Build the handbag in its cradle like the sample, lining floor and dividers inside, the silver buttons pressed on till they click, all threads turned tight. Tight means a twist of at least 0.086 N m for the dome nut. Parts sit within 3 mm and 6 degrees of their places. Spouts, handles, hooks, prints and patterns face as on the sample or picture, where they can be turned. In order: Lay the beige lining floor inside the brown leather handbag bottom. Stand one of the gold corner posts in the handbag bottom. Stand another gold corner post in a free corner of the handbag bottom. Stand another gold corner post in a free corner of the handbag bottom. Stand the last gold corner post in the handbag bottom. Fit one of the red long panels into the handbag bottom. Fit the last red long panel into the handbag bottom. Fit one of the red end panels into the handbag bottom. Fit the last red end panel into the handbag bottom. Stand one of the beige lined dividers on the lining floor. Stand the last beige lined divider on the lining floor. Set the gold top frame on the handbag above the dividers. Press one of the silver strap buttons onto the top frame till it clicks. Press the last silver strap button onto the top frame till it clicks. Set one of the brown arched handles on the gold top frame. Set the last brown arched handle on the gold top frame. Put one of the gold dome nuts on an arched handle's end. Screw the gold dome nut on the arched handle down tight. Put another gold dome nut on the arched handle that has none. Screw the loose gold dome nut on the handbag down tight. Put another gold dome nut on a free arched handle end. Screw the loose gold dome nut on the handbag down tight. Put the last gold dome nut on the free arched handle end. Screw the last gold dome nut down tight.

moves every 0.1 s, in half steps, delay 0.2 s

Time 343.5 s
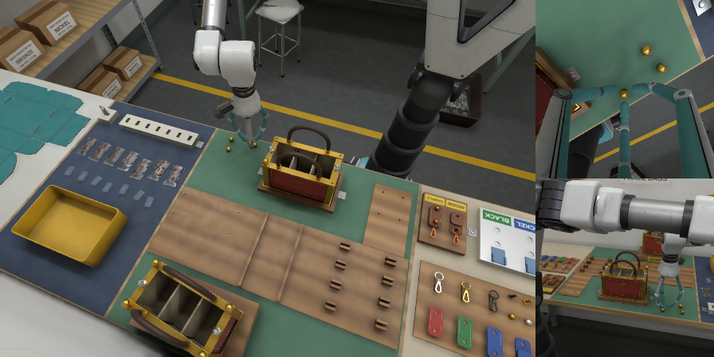C558 R480675394500600500491500600027t500480700i517510699m483510699e478565474

R519530509
R513532507
R507524504
hold
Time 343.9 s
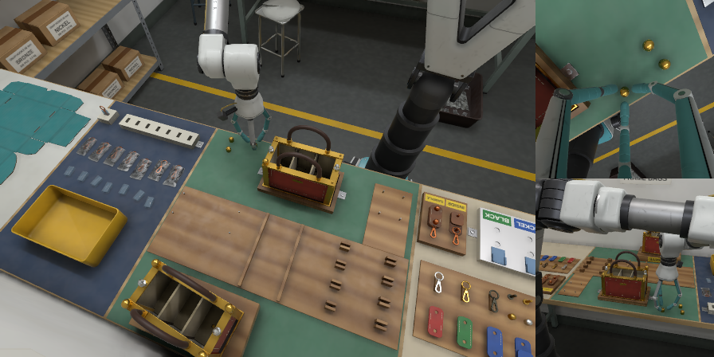C558 R482679395500600500491500600027t500480700i517510699m483510699e478566474

hold
Rt500503500i498499500m502499500
Rt500506500i496498500m504498500
Rt500506500i496498500
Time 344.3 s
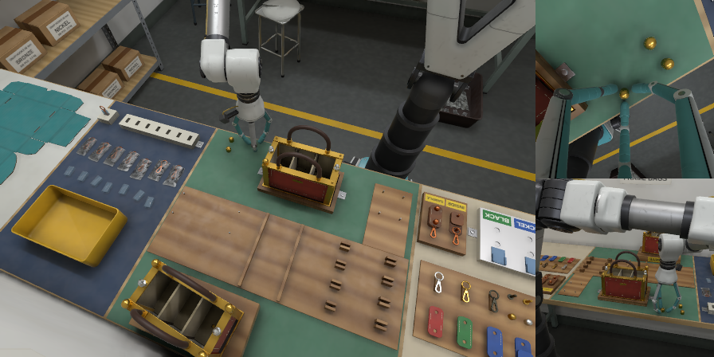C558 R482681395500600500491500600026t500481700i517509699m483509699e478566473

Rt500506500i496498500m504498500
Ri496498500m504498500
Rt500501500i499500500m501500500
Rt500505498i495497498m505497498
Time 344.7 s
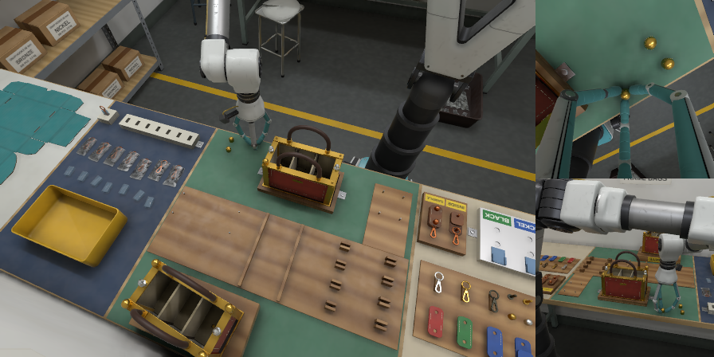C558 R482681395500600500491500600014t500488700i512507700m488507700e478566473

Rt500509497i490494496m510494496
Rt500508497
hold
hold
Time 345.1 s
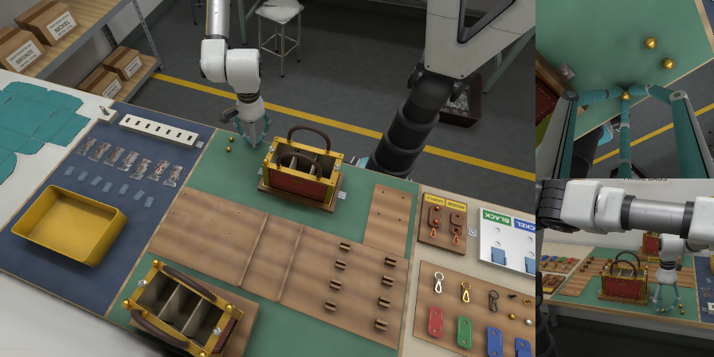C558 R482681395500600500491500600012t500490699i511507699m489507699e478566473

R506482497499494501500i490494496
R510462495499488501500
R519434491499478501500
R528412487500470500500
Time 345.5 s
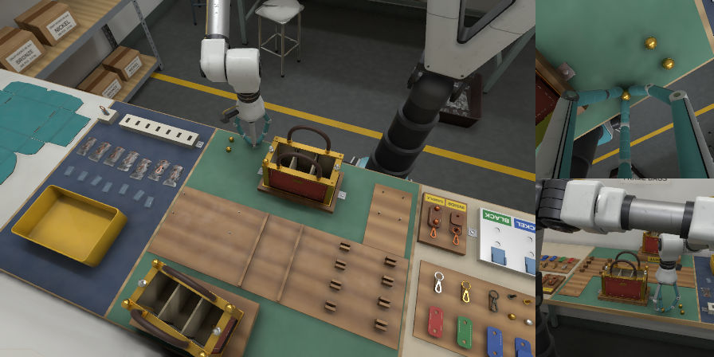C558 R482680395500600500489500599011t500490699i511507699m489507699e478566473

R535394483500462500500e509490519
R539384481500456500500
R540378480500452500500
R543374480501450501500
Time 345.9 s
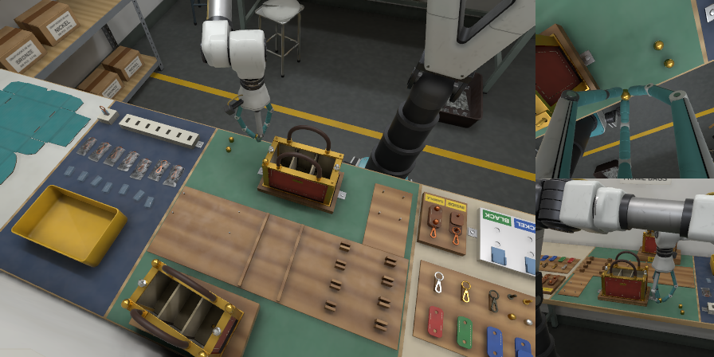C558 R487665392500600500470500595011t500490699i511507699m489507699e479564476

R546378477503450500500
R550384475503452500500
R557396471501452499500
R566406466500452500500
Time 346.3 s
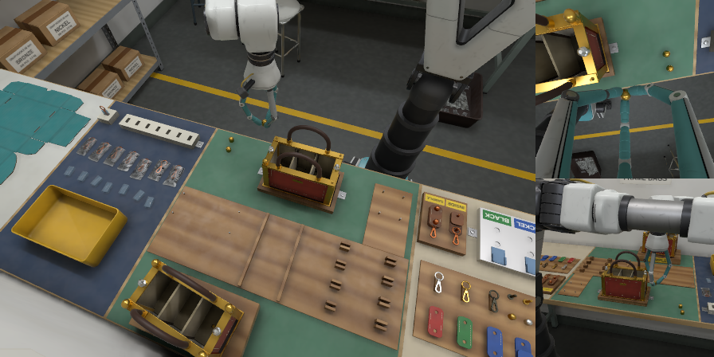C558 R493648389499600500448500586011t500490699i511507699m489507699e479563476

R580422460500452500500e469506433
R591434454500452500500e465504414
R600446447500452500500e464502391
R608456444501450499500e465504376
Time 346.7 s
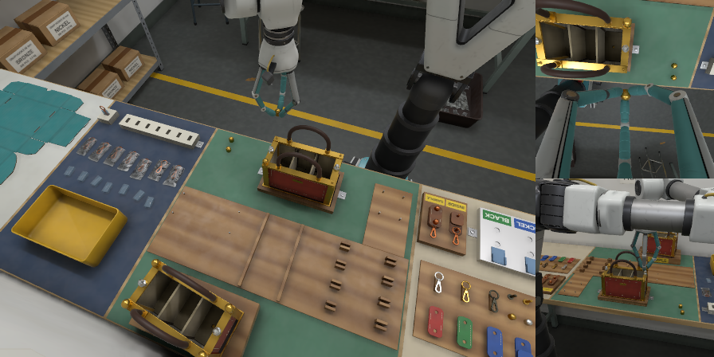C558 R503633384499600500428500569011t500490699i511507699m489507699e476565469

R611462441501450499500
R613466441501450499500
R609474443500452500500
R604486449500452500500
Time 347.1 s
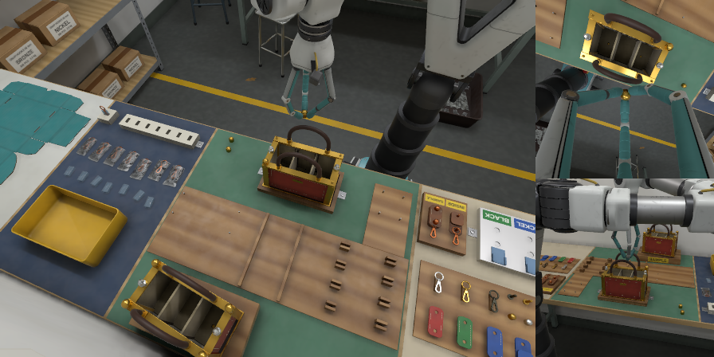C558 R519626374500600500412500547011t500490699i511507699m489507699e469566448

R590504455500452500500
R575526463500452500500
R555550472500452500500t500506498i490495496m510495496
R542572481499452499500e507532469
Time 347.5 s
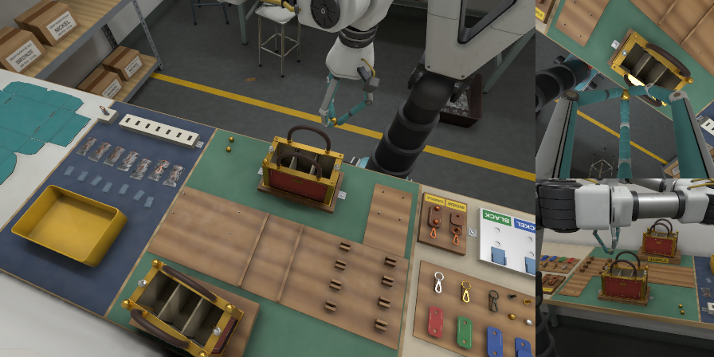C558 R535625366499600500402499522011t500490699i511507699m489507699e468567423

R525586490499454499500
R514590497499460499500
R506578500500468500500
R504560501500476500500
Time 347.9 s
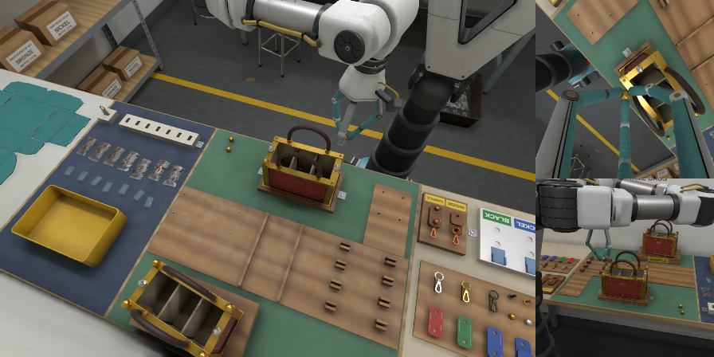C558 R541636363499600500400500496011t500490699i511507699m489507699e470572413

R503536500
hold
hold
hold
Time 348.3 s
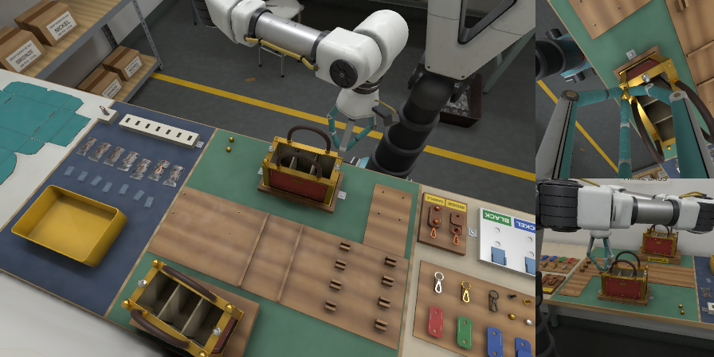C558 R541646363500600500402500483011t500490699i511507699m489507699e470577413

hold
R504500501
R504504501
R504508501
R503512500
R503512500
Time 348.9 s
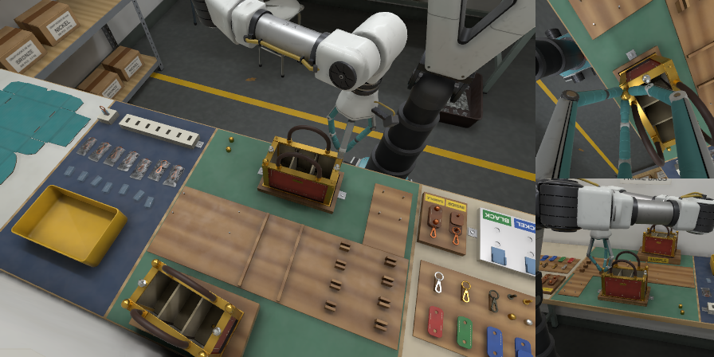C558 R541647363500600500402500482011t500490699i511507699m489507699e470577414

R503512500
R503508500
hold
hold
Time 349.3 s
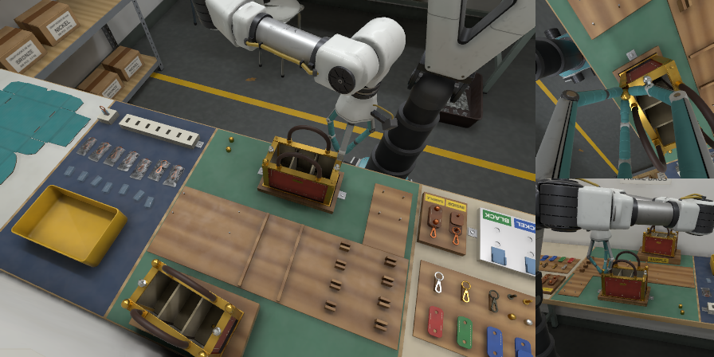C558 R541649362500600500402500482011t500490699i511507699m489507699e470579414

R503500503i492495497m510494496
hold
hold
hold
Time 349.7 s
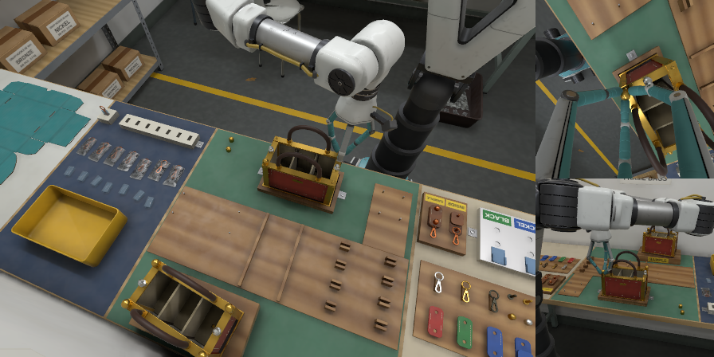C558 R541650362500600500402500482011t500490699i511507699m489507699e470579414

hold
hold
hold
R503498503502542504500
R504498501502584510500
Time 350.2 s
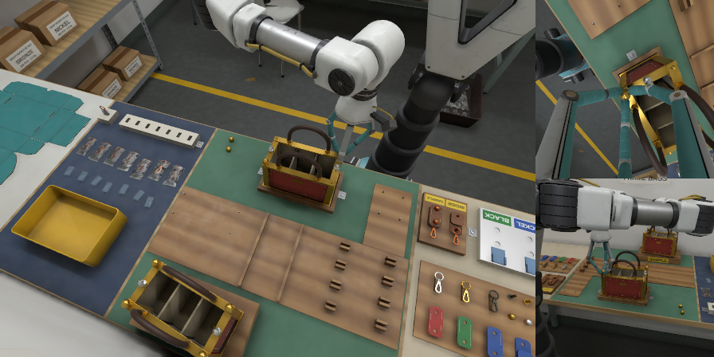C558 R541650363500600500402500482011t500490699i511506699m490507699e470579414

R506498500500612521500i490495497m508493497
R510498498500618533500e527508408
R514498497498616544500e538478370
R515496495495614550500e549440349
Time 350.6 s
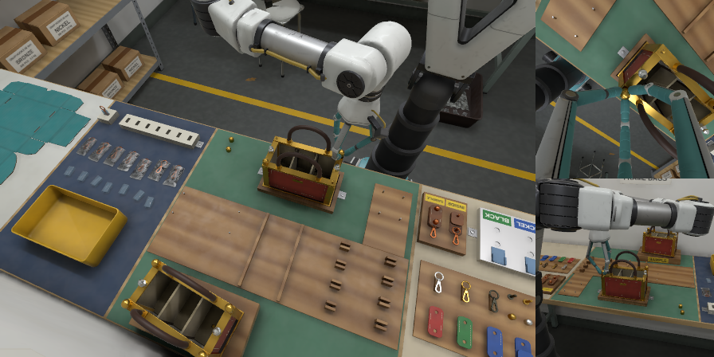C558 R541650363494600502403494523011t500488699i511506699m490506699e471580410

R514498497488612554500e561412344
R513498498481612553500e570390355
R508496500469622545500e558392396
R504496501458632534500i489495495m506493496e543406439
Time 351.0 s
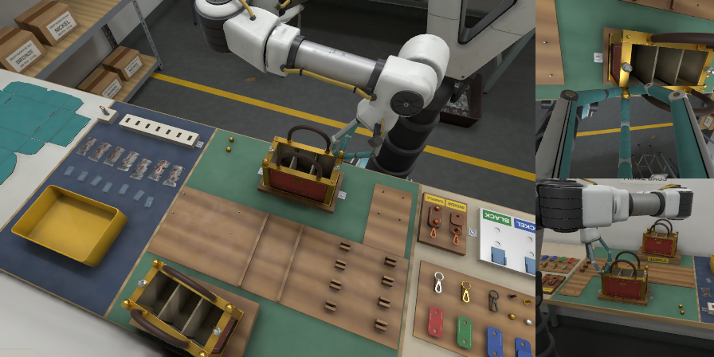C558 R542650362472595510439474575012t500489699i512506700m490506699e478574388

R500496503447642528500e519438477
R500498503442644522500
R501498501440646521500i492496497m507495497
R501496501439646523500e492508509
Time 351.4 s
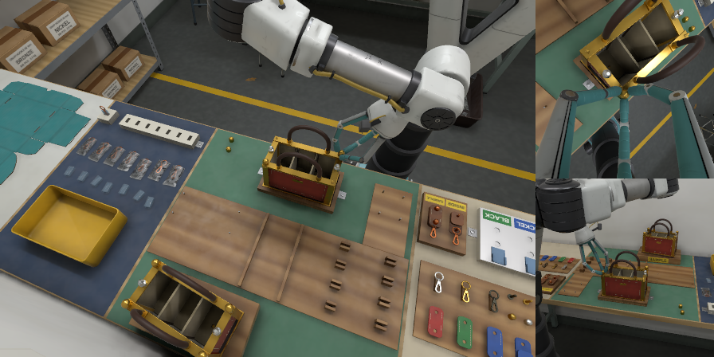C558 R542649363462591514519493598011t500488700i510506698m489505698e487558373

R501496501440646524500i494496498
R501498501440646524500
R503498503440646524500
R501500501443638521500t500509497m508492497e495516509
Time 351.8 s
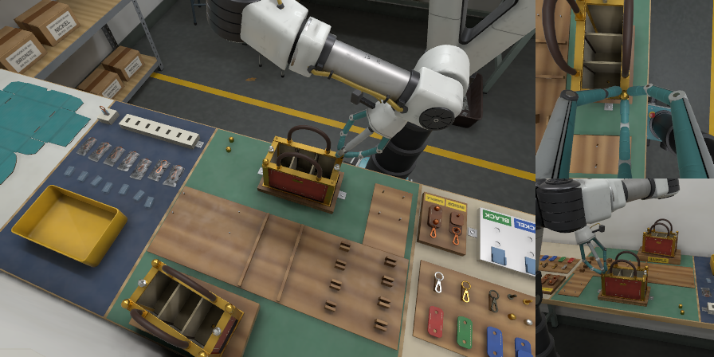C558 R541649363462591514582526552011t500488700i510505698m489507698e486560373

R501500501458600516500
R501500501475558510500
Rm508490496
hold
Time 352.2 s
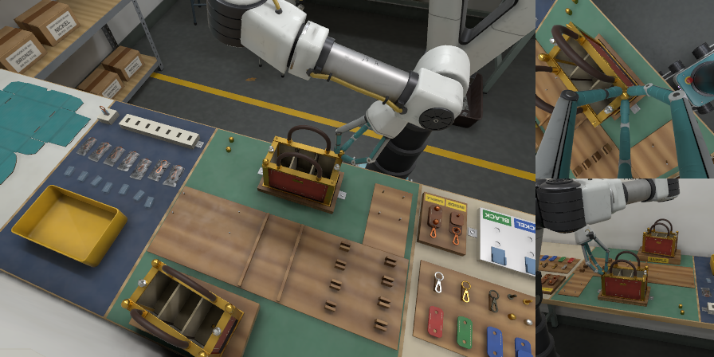C558 R541649363462591514591540488011t500489699i510505698m489507699e486562374

hold
Rm510493497
R503498503510476495500t500504499i497498499m505497498
R503498503528436490500t500501500i500500501m499500500
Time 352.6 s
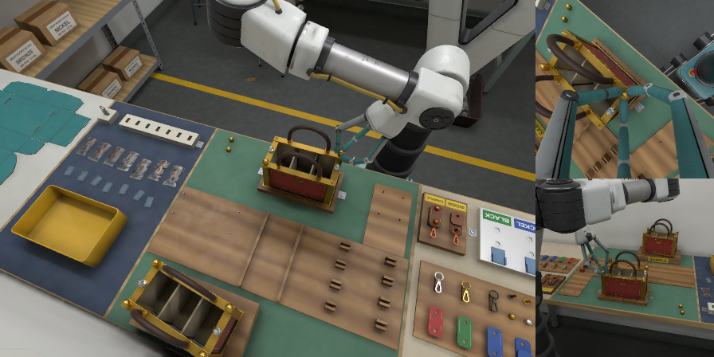C558 R541649363462591514590540484011t500489699i510505698m488505698e486562374

R503498503543396485500t500499500i501500500
R504500501553372481500t500498500i502500500m499501500e500486500
R504500501557364479500t500498500i502501500m500502500
R503498500557360479500t500498500i502502500m499502500
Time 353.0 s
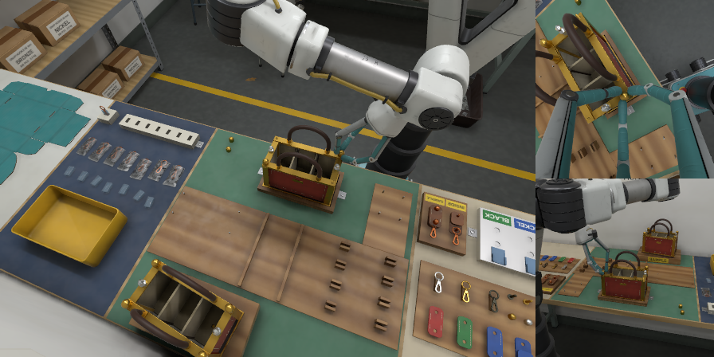C558 R541649363462591514589532532015t500487700i511506699m485505699e486561374

R503498500558360478500i501501500e501480501
R503498500558360478500t500499499
R504498501558360478500m501500500
R504498501557358479500m502499500
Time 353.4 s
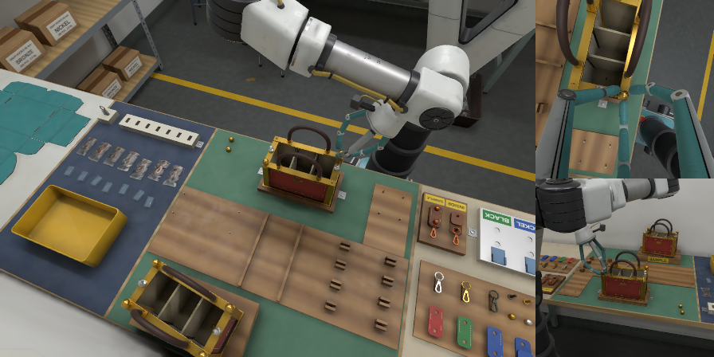C558 R541649363462591514550507586019t500485700i513507699m484507699e487559373

R504498501557358479500t500499500m502500500
R504498501557358479500i501501500m500501500e503484500
R501498501560360479500
R501498501560360479500i501501501m499501501
